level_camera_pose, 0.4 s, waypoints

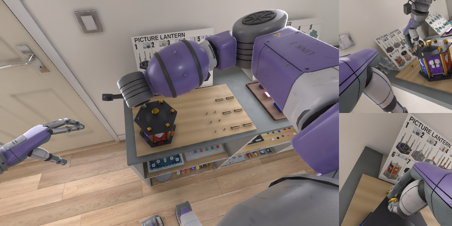R -101 421 347, -4 100 6, 3 -6 100, 5, tips 15 36 124, 24 55 125, 7 57 125, -10 43 56. L -311 407 168, 38 88 27, -34 40 -85, 96, tips 15 12 123, 21 -106 124, 4 -106 125, -13 -107 122. Base. Head -21 55. Camera 1400, 0 82 58, 100 0 0
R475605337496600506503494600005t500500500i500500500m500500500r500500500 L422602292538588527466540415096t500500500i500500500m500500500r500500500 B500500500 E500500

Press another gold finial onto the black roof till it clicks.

R475608337496600506503494600000t502513496i498490496m500494497
